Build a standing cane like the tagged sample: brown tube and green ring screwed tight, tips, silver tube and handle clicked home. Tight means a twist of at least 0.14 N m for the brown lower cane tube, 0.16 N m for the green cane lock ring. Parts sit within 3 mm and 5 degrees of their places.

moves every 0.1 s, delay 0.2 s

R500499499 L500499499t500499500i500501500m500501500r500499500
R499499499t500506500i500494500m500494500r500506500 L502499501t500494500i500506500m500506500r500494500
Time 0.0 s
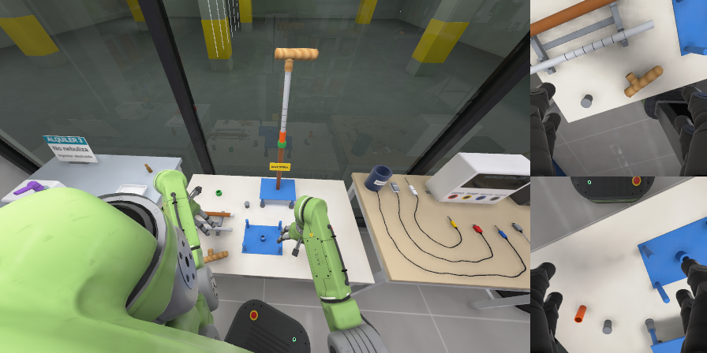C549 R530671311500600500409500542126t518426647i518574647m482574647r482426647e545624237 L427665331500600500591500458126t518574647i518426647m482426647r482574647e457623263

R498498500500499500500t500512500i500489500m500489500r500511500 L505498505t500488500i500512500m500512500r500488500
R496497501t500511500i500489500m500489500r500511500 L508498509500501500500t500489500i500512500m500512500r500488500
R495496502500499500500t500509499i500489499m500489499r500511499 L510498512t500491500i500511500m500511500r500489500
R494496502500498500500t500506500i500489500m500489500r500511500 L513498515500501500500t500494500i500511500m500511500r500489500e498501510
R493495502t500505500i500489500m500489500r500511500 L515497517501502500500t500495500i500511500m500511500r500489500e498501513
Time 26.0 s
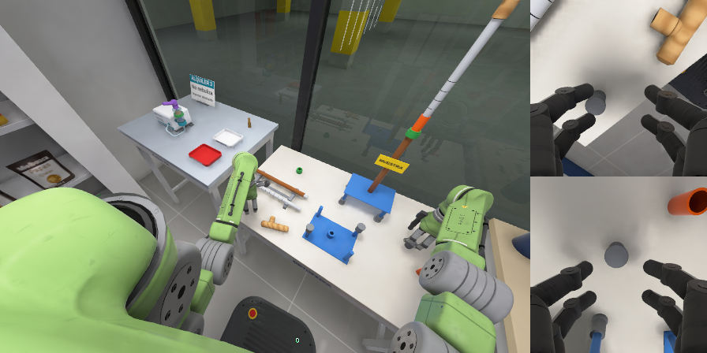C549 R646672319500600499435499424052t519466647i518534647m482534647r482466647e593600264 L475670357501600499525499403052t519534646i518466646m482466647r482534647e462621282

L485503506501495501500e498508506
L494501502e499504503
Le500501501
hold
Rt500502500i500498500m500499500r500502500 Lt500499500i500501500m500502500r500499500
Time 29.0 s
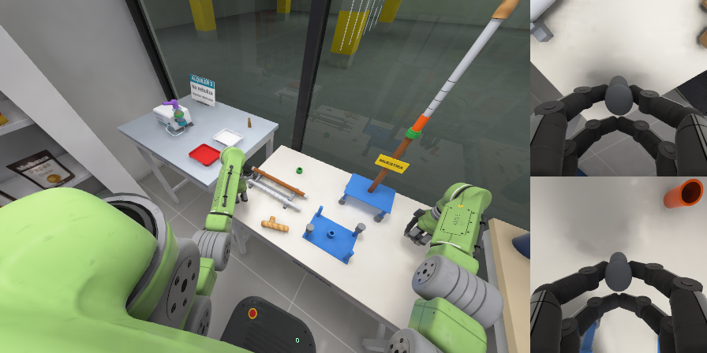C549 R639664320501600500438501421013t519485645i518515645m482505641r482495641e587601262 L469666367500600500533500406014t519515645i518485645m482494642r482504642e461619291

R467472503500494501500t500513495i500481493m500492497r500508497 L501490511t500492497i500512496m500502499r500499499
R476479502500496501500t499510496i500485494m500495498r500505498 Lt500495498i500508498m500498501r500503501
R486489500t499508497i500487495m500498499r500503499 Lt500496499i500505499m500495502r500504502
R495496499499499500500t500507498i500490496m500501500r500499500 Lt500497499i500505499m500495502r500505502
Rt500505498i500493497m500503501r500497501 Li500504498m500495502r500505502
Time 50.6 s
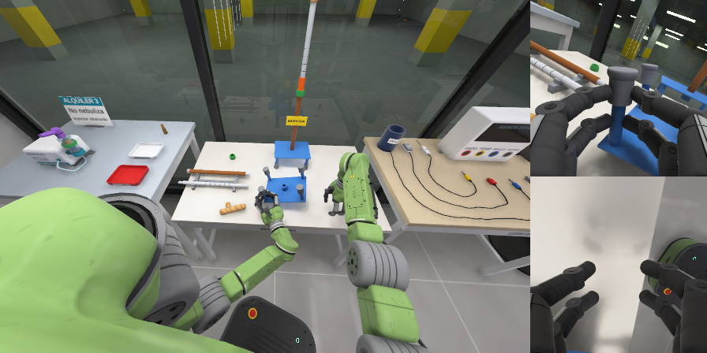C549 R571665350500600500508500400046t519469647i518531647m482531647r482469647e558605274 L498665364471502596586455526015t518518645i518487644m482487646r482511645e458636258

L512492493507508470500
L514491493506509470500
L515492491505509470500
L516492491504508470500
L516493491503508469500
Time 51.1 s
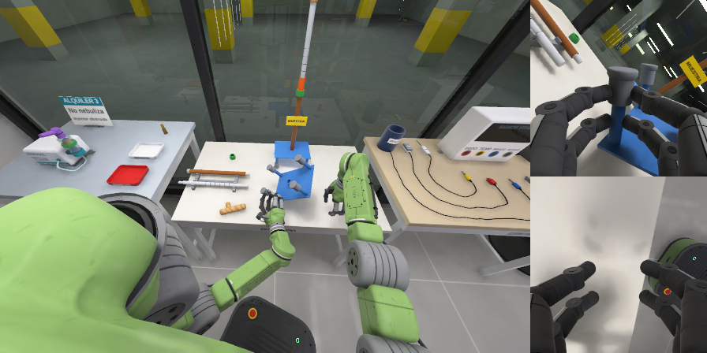C549 R571665350500600500508500400046t519469647i518531647m482531647r482469647e558605274 L504661361487501599555417508015t518518645i518487644m482487646r482511645e453637255

L517493491502509469500
L517495490501509470500
L517496491500509470500
L517498491499509470500t501464477m500550457
L518498491498508470500
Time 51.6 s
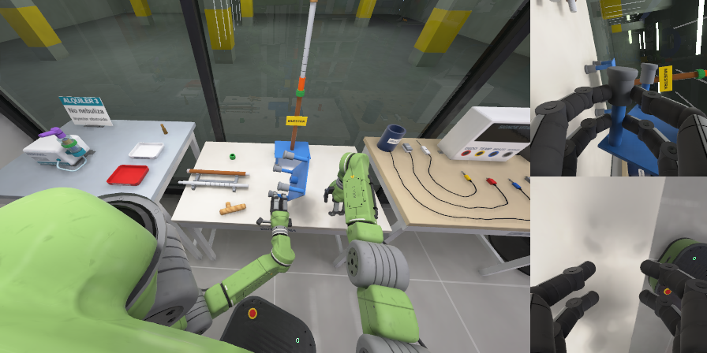C549 R571665350500600500508500400046t519469647i518531647m482531647r482469647e558605274 L515659356505501600501400501015t518517645i518486644m482487646r482511645e450638253

L517500491497508470500m500550455
L517500491496509471500
L516502491495509471500
L515503491494509471500
L514504492493509472500
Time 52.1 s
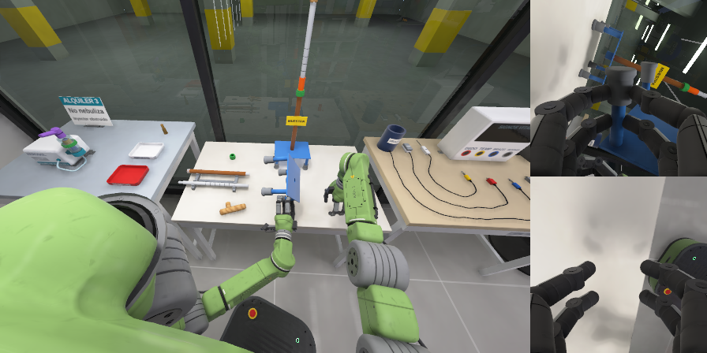C549 R571665350500600500508500400046t519469647i518531647m482531647r482469647e558605274 L523659353519501598456411510015t519516645i518486644m482487646r482511645e447639252

L513505493493509473500
L512505494492508473500t500466479i500546467m500550456
L511506494491509473500
L509507495490509473500
L507509495489509474500t499468480i500548466r500453460
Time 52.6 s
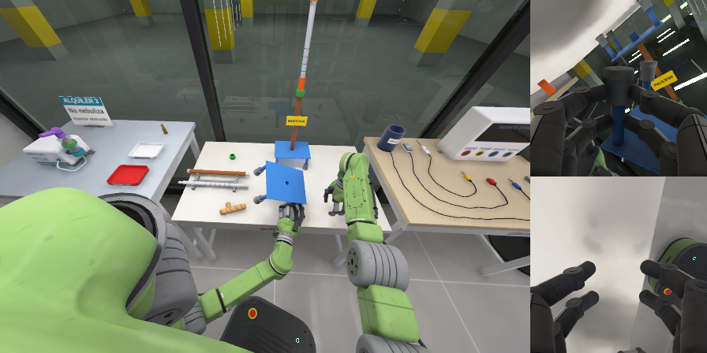C549 R571665350500600500508500400046t519469647i518531647m482531647r482469647e558605274 L531663349536501593419450531015t519514644i518484645m482488646r482512645e446641251

L505510496489508476500
L504509497490508478500
L502507498492506483500
L501505498495504489500
hold
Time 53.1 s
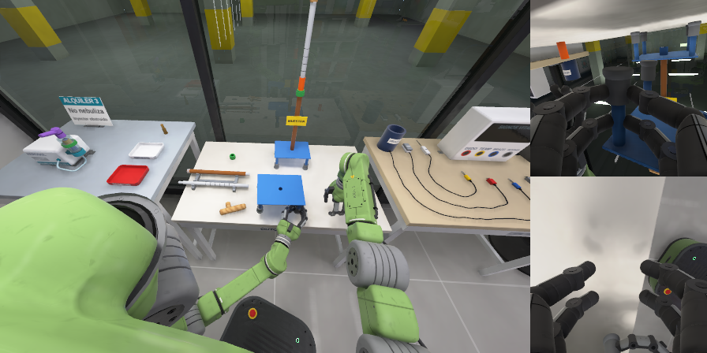C549 R571665350500600500508500400046t519469647i518531647m482531647r482469647e558605274 L534668348549501587413495549015t518514644i518484645m482489646r482512645e445644248

L500499499501501500500
hold
L500499499502500502500
L500498499
hold
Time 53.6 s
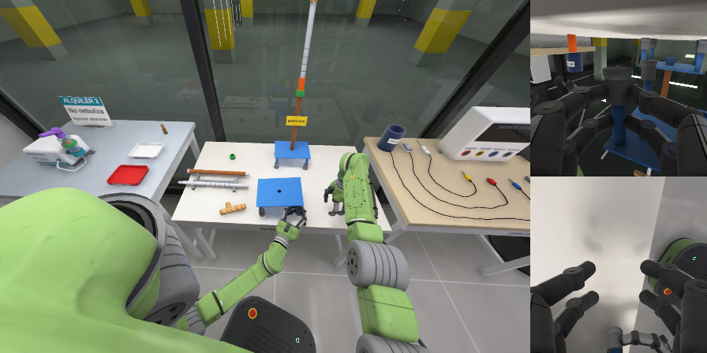C549 R571665350500600500508500400046t519469647i518531647m482531647r482469647e558605274 L534669348550500586414501550015t518514644i518484645m482489646r482513645e445644248

Li500548464
hold
hold
L499507498499501506500
L499515498497502509500
L499517498498502509500
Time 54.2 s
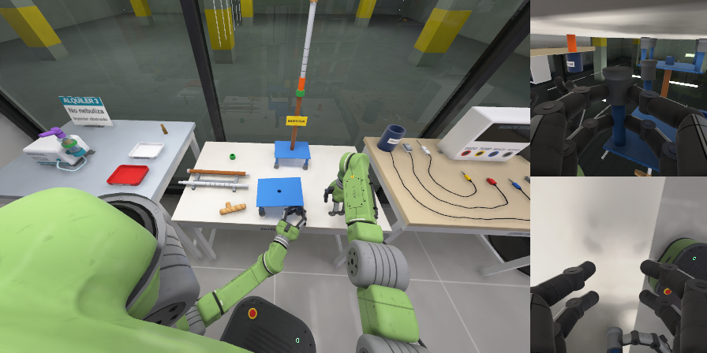C549 R571665350500600500508500400046t519469647i518531647m482531647r482469647e558605274 L534670347551502586414499551015t518514644i518484645m482489646r482512645e445644248

L500513498499501506500
L499511498
L500508499
L500505499
Lt500469481r500451459
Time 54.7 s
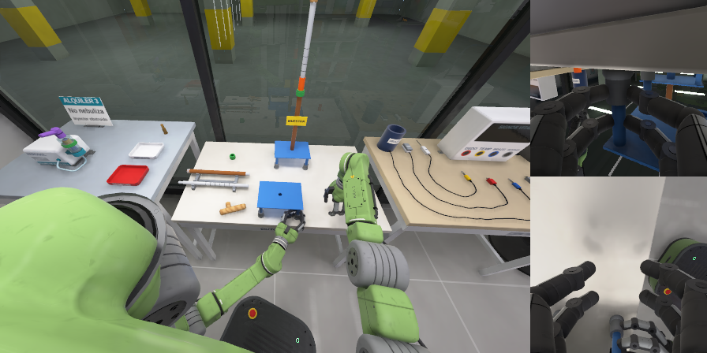C549 R571665350500600500508500400046t519469647i518531647m482531647r482469647e558605274 L534678347552509585415495553015t518514644i518484645m482489646r482512645e446644248

hold
hold
L500499499
hold
hold
hold
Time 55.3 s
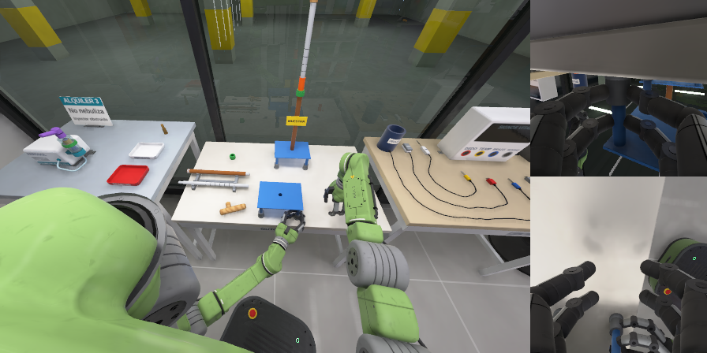C549 R571665350500600500508500400046t519469647i518531647m482531647r482469647e558605274 L534678347552509585415495552015t519514644i518484645m482489646r482512645e446644248

R511499496500503500500 L500500499500500500500t500480490i500533482m500535477r500466479
R523499493500505500500 L499501499t500496499i500507499m500507498r500493498
R534500490501507500500 Lt500501500i500499500m500499500r500501500
R538500490500508500500 L499500498t500501500i500499500r500501500
R532500491500508500500 Lt500501499i500499499m500499499r500501499
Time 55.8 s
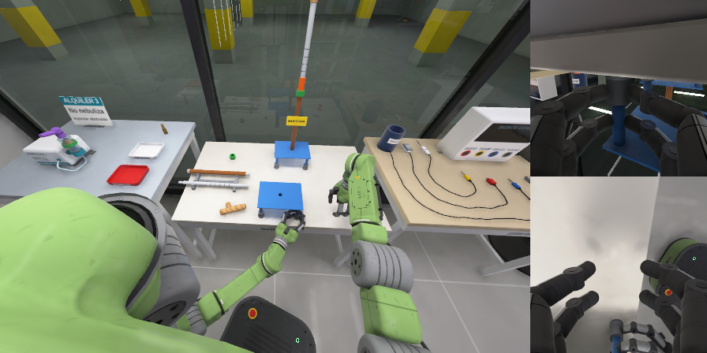C549 R579665348500600500502500400046t519469647i518531647m482531647r482469647e561605273 L534678347552509585415495553018t519516645i518482646m482487647r482514646e446644249

R522499494500505500500 Lt500502499i500499499m500499499r500501499
R511499496 Lt500509500i500492500m500489500r500510500
R504498498500501500500 L499499498t500516502i500485501m500481500r500519501
L499499497t500513502i500488501m500484500r500515501
L497498495t500506501i500493501m500490500
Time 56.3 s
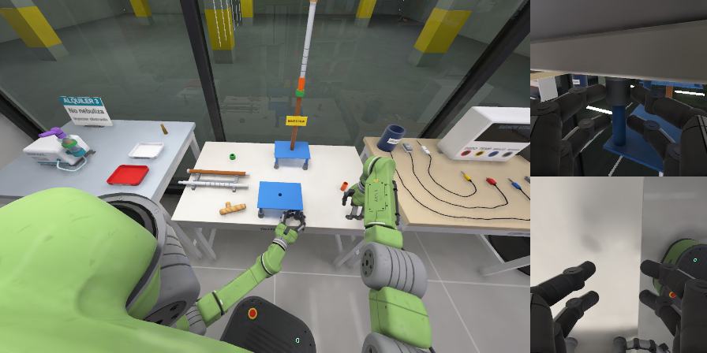C549 R589665346499600500494500400046t519469647i518531647m482531647r482469647e566605272 L534679347552509585415495552040t519528646i518472646m482474646r482527646e446644248

L492499487
L487498478t500500501
L483492472
L481483471501499501500
L478472475503494504500
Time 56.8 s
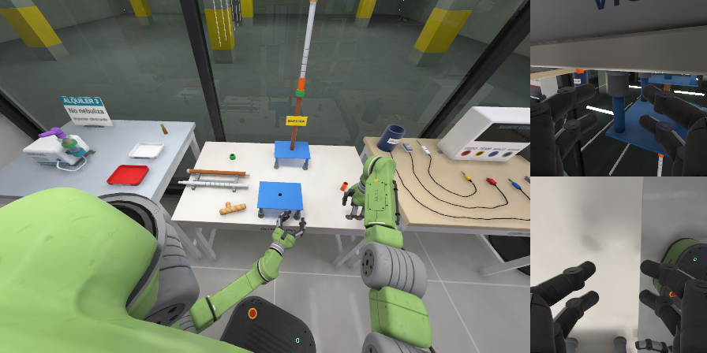C549 R589665346500600500494500400046t519469647i518531647m482531647r482469647e566605272 L528676337552510585415494552048t519532647i518468646m482468646r482532646e438642244

L476464481505487509500
L473462489506479516500
L471463495505474522500
L470466500502471525500
L470469503498471527500
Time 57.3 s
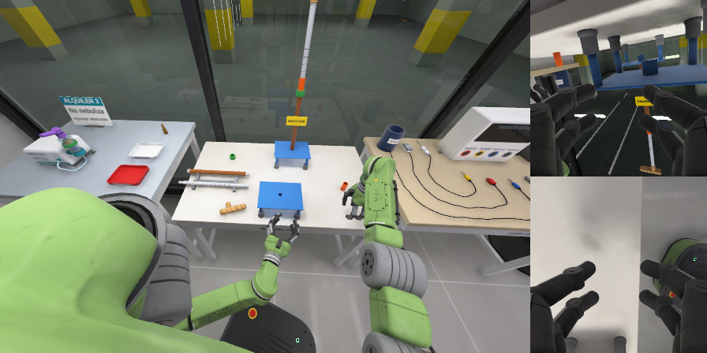C549 R589665346500600500494500400046t519469647i518531647m482531647r482469647e566605272 L514659331521513597408469524048t519532647i518468646m482468646r482532646e427636249

L471472506492473527500
L472475510486475527500
L473478514480479525500
L475482518475483523500
L478485523471488521500
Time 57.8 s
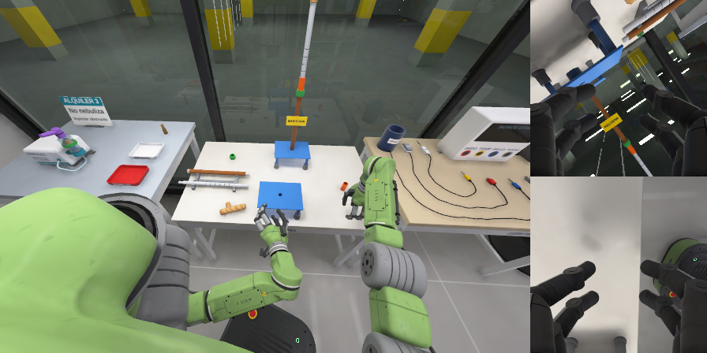C549 R589665346500600500494500400046t519469647i518531647m482531647r482469647e566605272 L498648336472532590428431502048t519532647i518468646m482468646r482532646e441636253

L481487527467492518500
L484490530465498514500
L486493533464503511500
L488495536465509507500
L489496539466514504500
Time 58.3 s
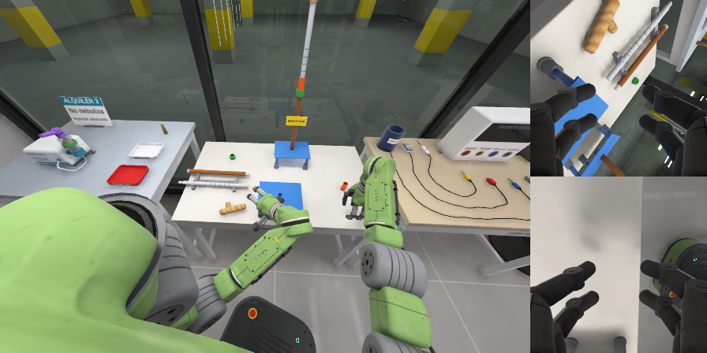C549 R589665346500600500494500400046t519469647i518531647m482531647r482469647e566605272 L488644350454567558448426544048t519532647i518468646m482468646r482532646e463632263

L491497541467518500500
L492499544468521498500
L493501546471525495500
L494503547474527493500
L495504549478529490500
